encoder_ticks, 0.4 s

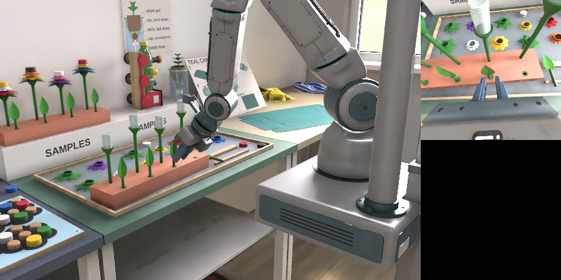R joints -45 32 -25 141 3 -28 21, 496 131 865, 65 5 -76, 7 -100 -1, 20. Torso joints 508. Base. Camera -346 907 1267, 65 -70 -30, -73 -68 -1
1537,2408,1761,3653,2085,1726,2282,20,508,0,0,2048

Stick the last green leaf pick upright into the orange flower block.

1701,2288,1875,3641,1933,1958,2321,20,508,0,0,2048
